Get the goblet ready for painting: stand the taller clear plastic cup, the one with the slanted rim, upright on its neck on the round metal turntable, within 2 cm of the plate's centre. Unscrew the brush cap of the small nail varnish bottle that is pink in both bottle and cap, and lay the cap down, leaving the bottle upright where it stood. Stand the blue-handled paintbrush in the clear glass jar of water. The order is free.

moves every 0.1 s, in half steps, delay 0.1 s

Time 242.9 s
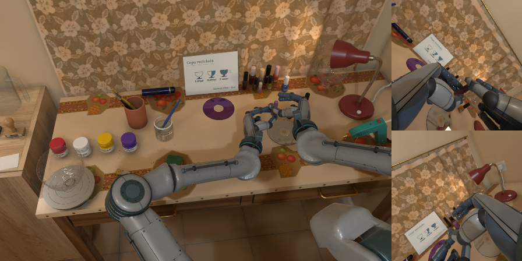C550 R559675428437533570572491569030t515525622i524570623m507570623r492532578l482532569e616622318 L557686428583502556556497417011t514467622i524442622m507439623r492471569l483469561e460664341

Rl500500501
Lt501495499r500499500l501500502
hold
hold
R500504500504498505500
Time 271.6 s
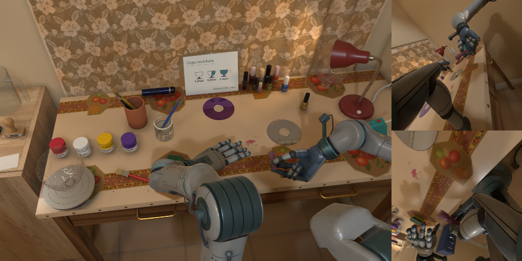C550 R555697386401509495510599488008t514535622i524559622m507558623r492529564l483531556e663662332 L519710387540588525425547454093t515537605i527361594m504362606r483360594l462379581e512622314

Li500499499m500498499
Lm500498499
Lm500498499
Lm500497498
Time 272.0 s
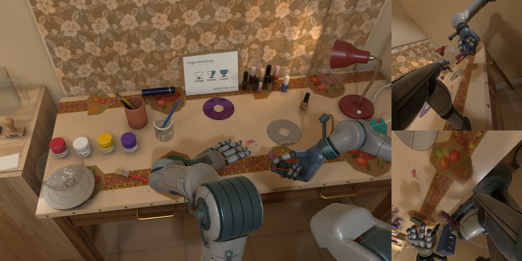C550 R555697386401509495510599488008t514535622i524559622m507558623r492529564l483531556e663662332 L519710387540588525425547454093t515537605i527360592m504358604r483359593l462379581e512622314

R499502498t504520492 Lm500497498
R501508489501500504500 Lm500497497
R501518478504500505500 Lm500497497
R501532466507498508500 Lm500497497
R498542458508498510500e526526476 L502500499
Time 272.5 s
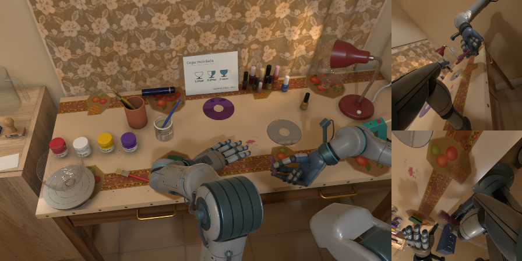C550 R555700383400507495507599490008t515535622i524559622m507558623r492529564l483531556e665664331 L519710387540588525425547454093t515537605i527360592m504354600r483359593l462379581e512622314

R500544462505500509500 L514506497501498497500
R500540475504500507500 L530514496503494497500m500499499
R501540485 L551524495504490494500m500499499
R501540491503500501500 L567532492506488492500m500499499e518500498
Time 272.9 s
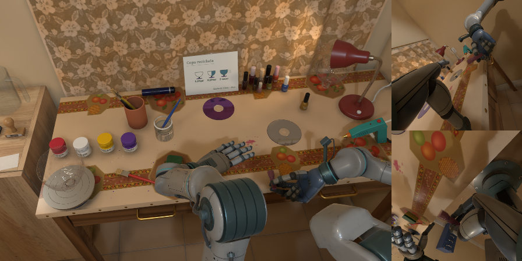C550 R554709376400500494501600494008t515535622i524559622m507558623r492529564l483531556e670669327 L524712386541587527427549452093t515537605i527360592m504352599r483359593l462379581e514622313

R501538496 L569536491506488492500m500499499e501498502
R499536498500500500500 L565536492504488494500m500499499e486500509
R500532500 L551534495502492495500e478502516
R501528502 L538530500503496497500e486508522
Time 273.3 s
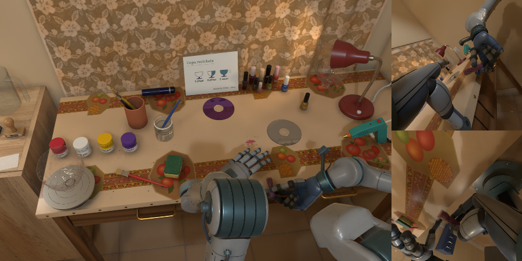C550 R554717375400500494500600495008t515535622i524559622m507558623r492529564l483531556e670672328 L539720384543584534434554448093t515537605i527360592m504351597r483359593l462379581e515622314

R501516502 L532530502
R500504500 L528530503502498499500
L527530505e491514535
L525532506e476514536
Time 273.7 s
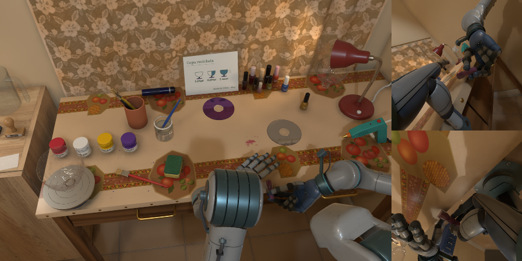C550 R555720375400500494500600495008t515535622i524559622m507558623r492529564l483531556e670673329 L546726385543583536436556447093t515537605i527360592m504350597r483359593l462379581e514625320

L521528505e485514531
L518522504
L511512502
hold
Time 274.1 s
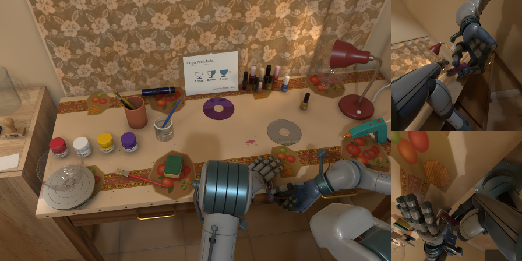C550 R554720375400500494500600495008t515535622i524559622m507558623r492529564l483531556e670673329 L550732386543583536436556447093t515537605i527360592m504350597r483359593l462379581e512628326

hold
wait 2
R500502500
R500504500i497488496
R500504500
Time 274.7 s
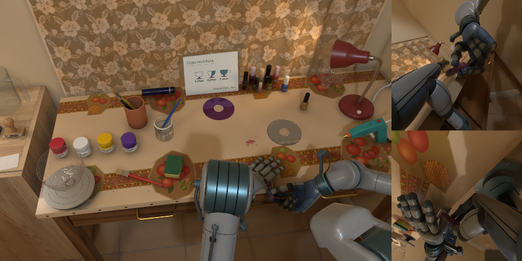C550 R554720375400500494500600495008t515535622i524559622m507558623r492529564l483531556e670673329 L550732386543583536436556447093t515537605i527360592m504350597r483359593l462379581e512628327

R500504500
R500506500
R500506500
R500504500
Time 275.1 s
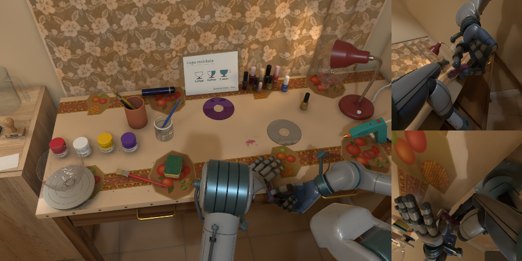C550 R554721375400500494500600495008t515535622i523559622m507558622r492529564l483531556e670673329 L550732386543583536436556447093t515537605i527360592m504350597r483359593l462379581e512628327

R500504500
hold
R500500500
hold
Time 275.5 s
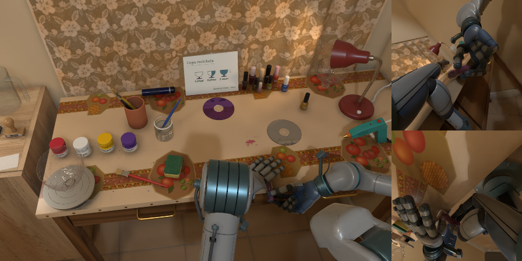C550 R554722375400500494500600495008t514535622i523559622m507558623r492529564l483531556e670674329 L550732386543583536436556447093t515537605i527360592m504350597r483359593l462379581e512628327

hold
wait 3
R499496504496492499500 L500504500
R501494508491486499500 L501510502
R500496506 L501514502
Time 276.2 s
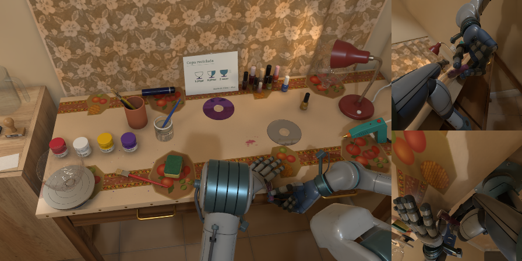C550 R554721375400500492501600494008t514535622i523559622m507558622r492529564l483531556e669673330 L550732386543583536436556447093t515537605i527360592m504350597r483359593l462379581e512628327

R499500503498498501500 L500512500
hold
L500502500
hold
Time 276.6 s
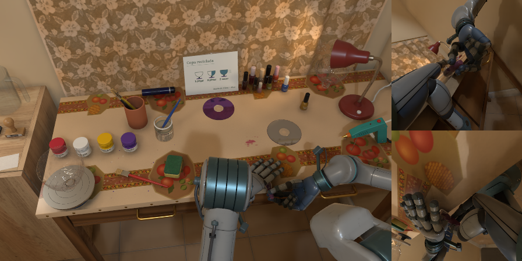C550 R554721376401500488501600491008t515535622i523559622m507558622r492529564l483531556e668673332 L550734386543583536436556447093t515537605i527360592m504350597r483359593l462379581e512630330

hold
hold
L500502500
L500504500
Ri499488496 L500506500
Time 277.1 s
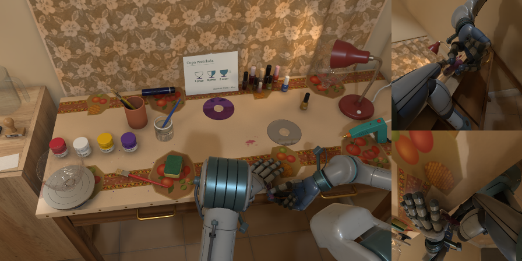C550 R554721376401500488501600491008t515535622i523559622m507558622r492529564l483531556e668673332 L550735386543583536436556447093t515537605i527360592m504350597r483359593l462379581e512630330

L500506500
L500504500
Rt503519492 L500504500
L500504500
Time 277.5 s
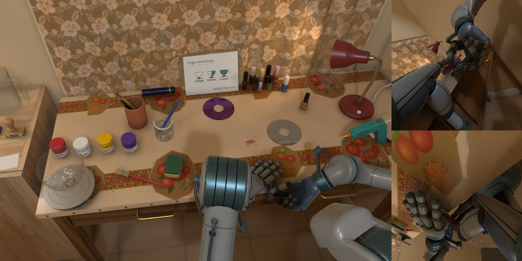C550 R554721376401500488501600491008t515535622i524559622m507558622r492529564l483531556e668673332 L550736386543583536436556447093t515537605i527360592m504350597r483359593l462379581e512630331

L500504500
L500504500
L500504500
L500504500
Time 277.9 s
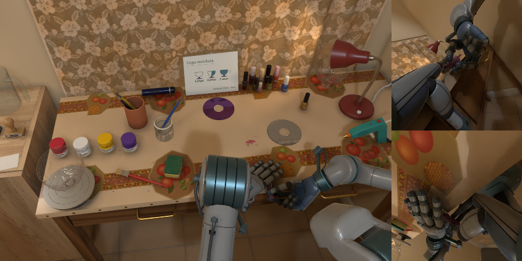C550 R554721376401500488501600491008t515535622i524559622m507558622r492529564l483531556e668673332 L550737386543583536436556447093t515537605i527360592m504350597r483359593l462379581e512631332

hold
hold
L500506500i499501502
L500510500
L500514500i499503504
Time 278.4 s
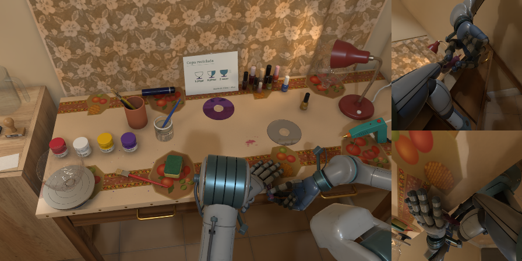C550 R554721376401500488501600491008t515535622i524559622m507558622r492529564l483531556e668673332 L550737386543583536436556447093t515537605i527359591m504350597r483359593l462379581e512631332

L500516500i500503503
L500518500i500501502
L500516500i501501502
Li501504506
